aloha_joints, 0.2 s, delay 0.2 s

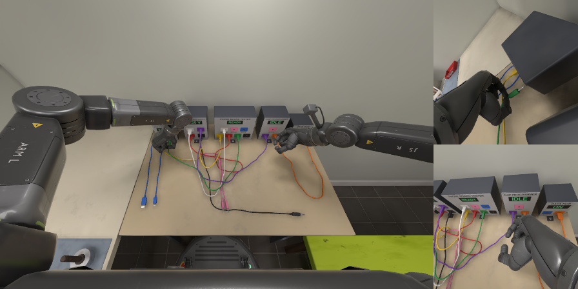R joints 109 68 -129 114 -95 29 -105, 438 -219 911, -16 65 -74, 92 -17 -34, 8, tips 17 31 106, 18 64 108, 7 44 74, -10 40 66, -22 39 60. L joints 91 23 -118 80 -99 93 -32, 494 218 824, -9 -7 -99, 2 -100 7, 0, tips 17 -37 107, 19 -51 109, 7 -45 63, -10 -43 56, -22 -41 51. Torso joints 300. Base. Head 0 50. Camera 87 -1 1384, 61 0 -79, 0 -100 0
[1.595, 0.410, -2.059, 1.394, -1.732, 1.617, -0.566, 0.00, 0.017, -0.037, 0.107, 0.019, -0.051, 0.109, 0.007, -0.045, 0.063, -0.010, -0.043, 0.056, -0.022, -0.041, 0.051, 1.897, 1.180, -2.250, 1.992, -1.657, 0.510, -1.835, 0.08, 0.017, 0.031, 0.106, 0.018, 0.064, 0.108, 0.007, 0.044, 0.074, -0.010, 0.040, 0.066, -0.022, 0.039, 0.060, 0.300, 0.000, 0.000, 0.000, 0.001, 0.873]

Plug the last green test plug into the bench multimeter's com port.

[1.584, 0.389, -2.055, 1.337, -1.728, 1.613, -0.597, 0.00, 0.019, -0.051, 0.098, 0.022, -0.037, 0.098, 0.007, -0.045, 0.063, -0.010, -0.043, 0.056, -0.022, -0.041, 0.051, 1.897, 1.180, -2.250, 1.992, -1.656, 0.509, -1.835, 0.08, 0.017, 0.031, 0.106, 0.018, 0.063, 0.107, 0.007, 0.044, 0.074, -0.010, 0.040, 0.066, -0.021, 0.039, 0.060, 0.300, 0.000, 0.000, 0.000, 0.001, 0.873]
